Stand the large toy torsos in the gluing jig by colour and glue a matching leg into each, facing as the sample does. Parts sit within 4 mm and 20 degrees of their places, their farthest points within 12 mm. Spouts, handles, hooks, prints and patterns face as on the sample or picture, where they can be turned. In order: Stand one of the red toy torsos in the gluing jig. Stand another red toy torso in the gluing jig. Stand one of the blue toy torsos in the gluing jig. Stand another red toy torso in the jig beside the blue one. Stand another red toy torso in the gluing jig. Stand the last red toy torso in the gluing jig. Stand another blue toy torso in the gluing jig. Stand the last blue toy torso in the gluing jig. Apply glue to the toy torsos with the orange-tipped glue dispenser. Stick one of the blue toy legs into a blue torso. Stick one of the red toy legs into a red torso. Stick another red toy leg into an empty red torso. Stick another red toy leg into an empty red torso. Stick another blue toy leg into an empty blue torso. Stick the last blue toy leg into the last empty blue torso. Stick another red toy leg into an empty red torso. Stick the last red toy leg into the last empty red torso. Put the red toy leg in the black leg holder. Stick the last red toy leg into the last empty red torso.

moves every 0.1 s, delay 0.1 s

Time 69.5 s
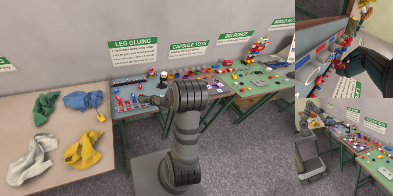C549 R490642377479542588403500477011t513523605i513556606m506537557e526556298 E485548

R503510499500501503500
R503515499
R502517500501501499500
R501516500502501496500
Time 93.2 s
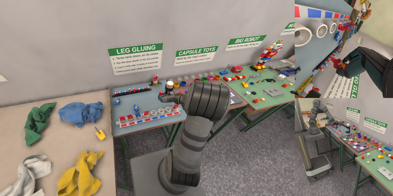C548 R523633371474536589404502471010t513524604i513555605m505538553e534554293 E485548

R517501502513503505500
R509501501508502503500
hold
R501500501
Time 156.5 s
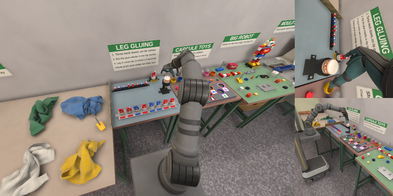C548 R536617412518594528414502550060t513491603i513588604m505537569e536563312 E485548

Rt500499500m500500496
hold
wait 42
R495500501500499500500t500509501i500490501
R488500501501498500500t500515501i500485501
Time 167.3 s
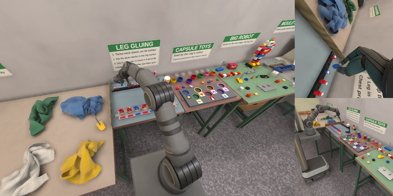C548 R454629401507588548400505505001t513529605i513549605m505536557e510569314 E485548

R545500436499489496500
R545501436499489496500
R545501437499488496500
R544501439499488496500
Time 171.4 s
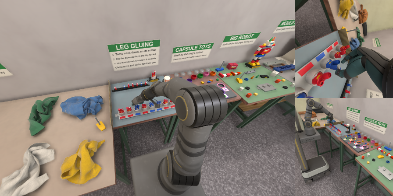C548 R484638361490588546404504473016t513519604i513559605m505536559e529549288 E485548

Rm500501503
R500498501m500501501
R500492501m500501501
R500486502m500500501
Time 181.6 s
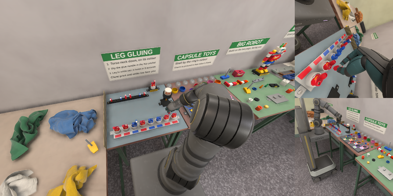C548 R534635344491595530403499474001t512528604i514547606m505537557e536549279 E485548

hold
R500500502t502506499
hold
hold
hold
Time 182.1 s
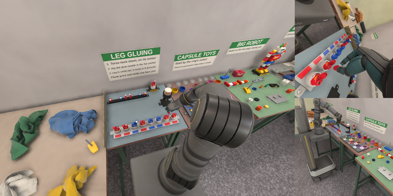C548 R534635344491595530403499474001t513528605i514547606m505537557e536549279 E485548

hold
R499503499500501500500
R498507497500502500500
R498509497
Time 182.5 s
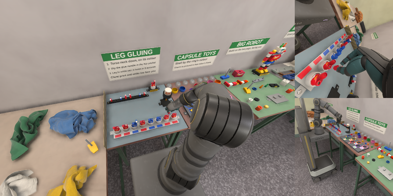C548 R534635344491595530403499475001t513528605i514547606m505537557e536549279 E485548

R499509499
R500508500
R500507500
R501505500
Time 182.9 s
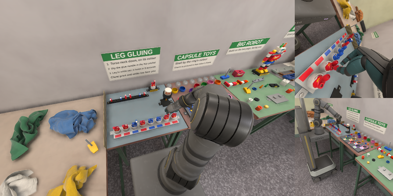C548 R533638343491595530403499476001t513528605i514547606m505537557e536549279 E485548

R501505501
R501504501
R500504501
hold
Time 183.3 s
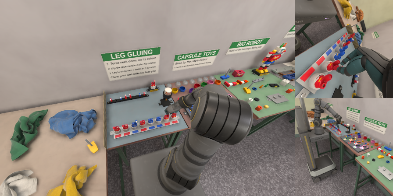C548 R533640343491595530403499476001t513528605i514547606m505537557e536549280 E485548

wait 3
Rt500503499i500497499
Rt501500500i500499500
Rt500499500i500501500
Rt500498500i500502500
Rt500498500i500502500
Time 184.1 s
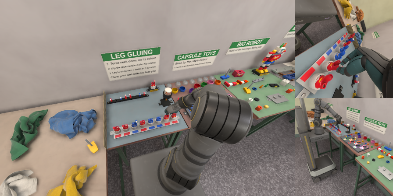C548 R533640343491595530403499476003t513527605i514548606m505537557e536549281 E485548

Rt500497500i500503500
Rt500493500i499509500m500500502
Rt500492499i499511499m500500504
Rt500495499m500500504
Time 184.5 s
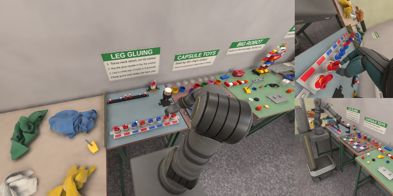C548 R533640343491595530403499476010t513522605i513553606m505537558e536549281 E485548

Rm500499503
Rm500500502
hold
R500496500
R500489500
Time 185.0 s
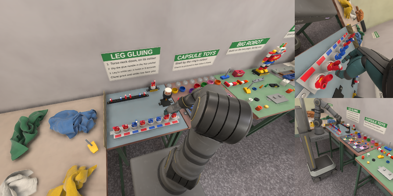C548 R533640343491595530403499476017t513519604i513560605m506536562e536549281 E485548

R499486503500499501500i500499500
R497487507501496501500
R491492516501492501500
R483496527502488501500
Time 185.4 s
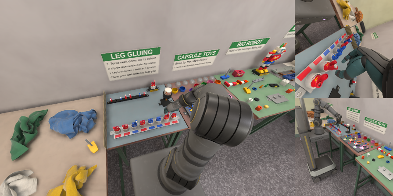C548 R532636345490595530404498472017t513519604i513560605m506536562e536549280 E485548

R474498539503486502500
R467499550504485502500
R462500557504485502500
R459500561504485502500
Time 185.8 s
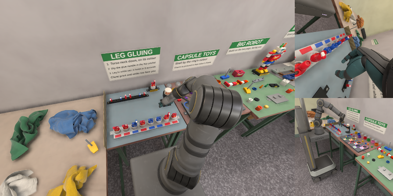C548 R524635357484594531409498459017t513519604i513560605m506536562e538551289 E485548

R458500563504485502500
R457500563504485503500
R458501562504485503500
R459501562504485502500
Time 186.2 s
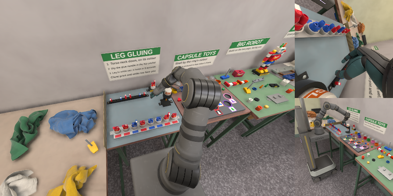C548 R511635377476592531417498444017t513519604i513560605m506536562e539559306 E485548

R463501557504485502500
R468501549504486502500
R477506536504486502500
R486515522504486502500
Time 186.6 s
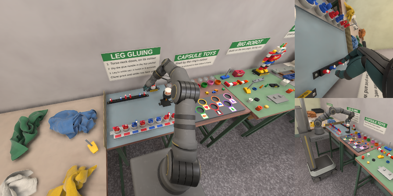C548 R499636394469591529428498431017t513519604i513560605m506536562e536575323 E485548

R493520512504486502500
R497521505503488502500
R500517502503491502500
hold
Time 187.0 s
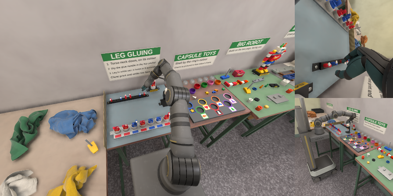C548 R496642398463589528439499421017t513519604i513560605m506536562e533589330 E485548

R501504500501498500500
hold
R500500500
hold
R500501500t500501500i500497500
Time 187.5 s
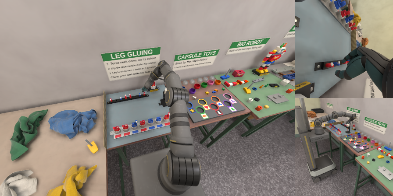C548 R496643398462588527442500419017t513519604i513560605m506536562e533591331 E485548

R500506500500499500500t500502500
R500512500500498500500t500511498i501489497m500500499
R500517500t500500501i500499500m500500501
R500518500500498500500t500507499i501492498m500500499
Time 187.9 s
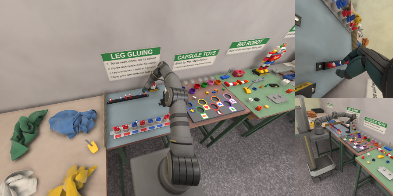C548 R496646398462588527443500418008t513524603i513553604m506536562e533592332 E485548

R501516500t500497501i500505501m500500501
R501511500
R501507500
hold
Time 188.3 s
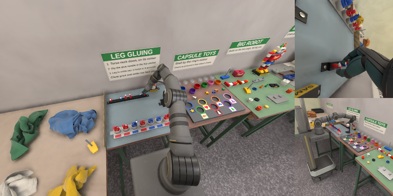C548 R496651398461588526444500417011t513523604i513556605m506536562e533595332 E485548

R500501500
hold
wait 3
R500499499
hold
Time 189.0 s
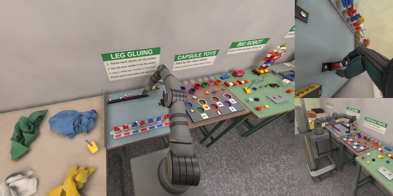C548 R496651398461588526444500417013t513522604i513557605m506536562e533595333 E485548

hold
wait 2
Rt500505500i500497500
hold
Rt500505500
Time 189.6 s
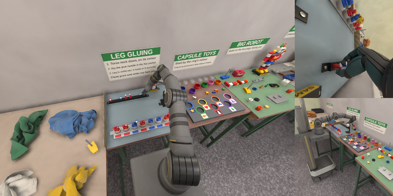C548 R496651398461588526444500417010t513524604i513556605m506536562e533595332 E485548

Rt500504500i500497500
Rt500504500i500497500
Rt500504500i500497500
Rt500504500i500497500
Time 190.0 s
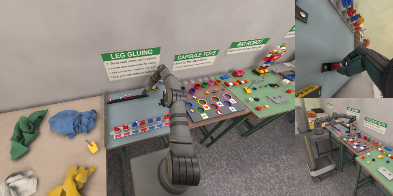C548 R496651398461588526444500417003t513529604i513553605m506536562e533595332 E485548

Rt500504500i500497500
Rt499500500i499500500
Rt500503499i500497499m500500499
R501497500m500500497
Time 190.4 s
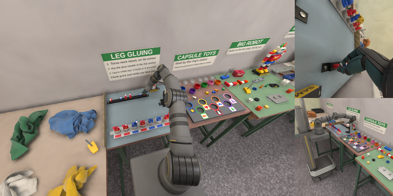C548 R496651398461588526444500417001t513530605i513552605m506536562e533595332 E485548

R501494500t501505499i501496499
R501487500m500500497
R500480500m500500498
R500471499500502500500t500504499m500500498
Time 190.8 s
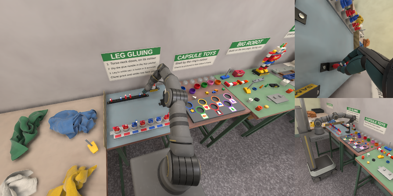C548 R496649398462588526444500417000t513532605i513551605m506537559e533594332 E485548

R500464499500505500500i500496499
R499461497500509500500
R496463492500512501500e501458480
R490469482500514501500e500448470
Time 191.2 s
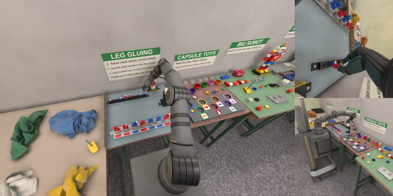C548 R496638398463588529439500421000t513532605i513551605m506537558e533588330 E485548

R484479469500516500500
R478488455500516500500
R473495443500516500500m500500499
R469499436500516500500i501495499
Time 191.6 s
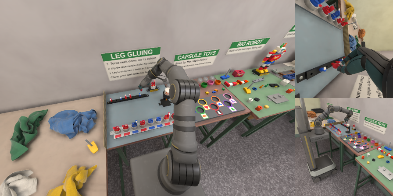C548 R490631388468588535426500433000t513532605i513551605m506537558e533570319 E485548

R467501432499516500500
R467501431499516500500
R467501431499516500500
R468501433499516500500
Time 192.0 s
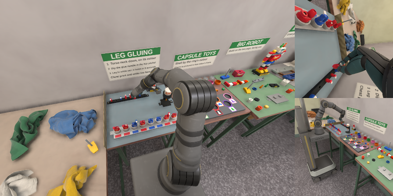C548 R480631367475588541415500447000t513532605i513551605m506537557e531555299 E485548

R469502435499516499500
R473503443499516499500
R478506454500516500500
R484508468500515500500
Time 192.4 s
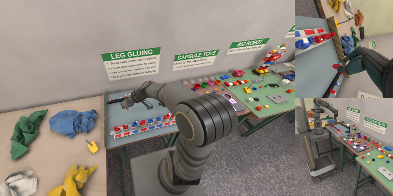C548 R470631347483588545407501464000t513531605i513551605m506537557e528549279 E485548

R491511482500512500500
R496510492499509500500
hold
hold
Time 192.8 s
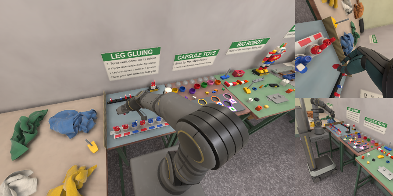C548 R467634341489588546403501477000t513531605i513551605m506537557e528548271 E485548

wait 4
R501500501
hold
hold
R501500501 B499500500
B490500500
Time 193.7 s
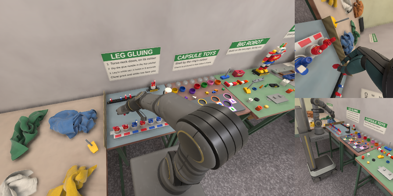C548 R467635341490588546403500478000t513531605i513551605m506537557e528548271 E485548

B476500500
R501498498501500500500 B465499500
B465499500
B476500500
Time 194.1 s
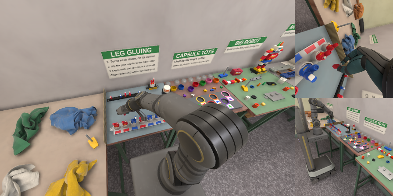C547 R467632341490588546402500479000t513531605i513551605m506537557e527545270 E485548

Rt501505498
hold
hold
hold
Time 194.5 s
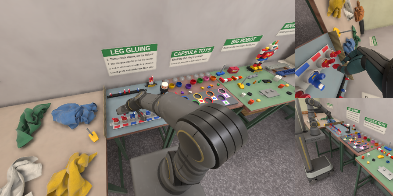C548 R465632342490588547403501478000t513532604i513551605m506537557e526546272 E485548

hold
hold
hold
R501505500500499501500
R501509499499499501500
